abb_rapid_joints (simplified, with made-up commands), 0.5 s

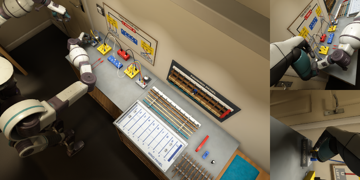R joints 88 -6 -88 68 -1 -60 29, 839 325 39, 69 -31 -66, 55 82 19, 0, tips 19 49 152, 24 73 155, 9 55 79. L joints 103 72 -62 102 100 -72 -15, 690 385 337, 0 0 -100, -71 70 0, 7, tips 24 -39 133, 26 -78 135, 9 -55 93. Torso joints 470. Base. Camera 286 -821 1421, 30 31 -90, 70 -71 -1
T_ROB_R: MoveAbsJ [88.1,-6.1,-88.1,67.7,-0.6,-59.7,28.5], v10, fine, tool0;
T_ROB_R: g_MoveTo 0.0;
T_ROB_R: Set_thumb [19.0,49.0,151.8];
T_ROB_R: Set_index [24.0,73.3,154.9];
T_ROB_R: Set_middle [9.0,55.4,79.1];
T_ROB_L: MoveAbsJ [102.8,72.2,-61.9,102.4,100.0,-71.7,-15.1], v10, fine, tool0;
T_ROB_L: g_MoveTo 7.3;
T_ROB_L: Set_thumb [23.9,-38.6,132.8];
T_ROB_L: Set_index [26.5,-77.9,135.1];
T_ROB_L: Set_middle [8.9,-54.7,92.9];
Set_torso [469.9];
Set_base [0.0,0.0,0.0];

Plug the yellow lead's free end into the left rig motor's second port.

T_ROB_R: MoveAbsJ [88.2,-6.3,-87.9,67.3,0.1,-59.8,27.8], v10, fine, tool0;
T_ROB_R: Set_thumb [20.8,58.5,149.1];
T_ROB_R: Set_index [25.3,61.8,151.8];
T_ROB_R: Set_middle [9.0,55.4,78.9];
T_ROB_L: MoveAbsJ [102.8,72.2,-61.9,102.3,100.0,-71.7,-15.1], v10, fine, tool0;
T_ROB_L: g_MoveTo 7.8;
T_ROB_L: Set_thumb [24.0,-38.1,132.6];
T_ROB_L: Set_index [26.5,-78.0,135.1];
T_ROB_L: Set_middle [8.9,-54.7,93.0];
Set_base [0.1,0.0,0.0];
